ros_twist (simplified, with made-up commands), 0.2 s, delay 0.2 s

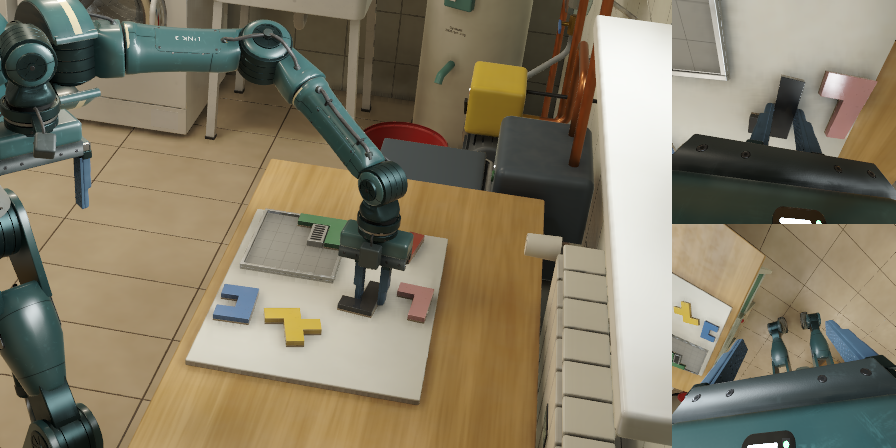R 416 12 337, 0 0 -100, 0 -100 0, 110. L 448 562 30, 0 0 -100, 81 58 0, 28. Base. Camera 1586 -460 1083, -66 54 -52, 60 80 8

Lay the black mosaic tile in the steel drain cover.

right_twist: {linear: {x: 0.000, y: 0.000, z: 0.000}, angular: {x: 0.00, y: 0.00, z: 0.00}}
right_gripper: {position: 0.110}
left_twist: {linear: {x: -0.009, y: -0.007, z: 0.095}, angular: {x: 0.00, y: 0.00, z: -0.09}}
left_gripper: {position: 0.019}
cmd_vel: {linear: {x: 0.000, y: 0.000}, angular: {z: 0.00}}
